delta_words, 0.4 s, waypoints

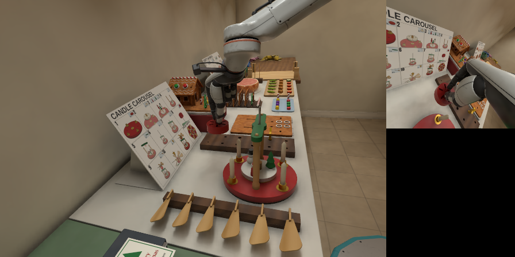R 54 293 732, -3 100 8, -22 -8 97, 0, tips 20 54 177, 22 85 178, 9 64 89, -14 61 80, -31 59 72. Base. Camera 485, -4 41 91, 100 10 0

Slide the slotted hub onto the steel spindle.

R right 44 up 77 near 43 cw 2t503513496i501487496m500500500r500500500l501500500 B500500500
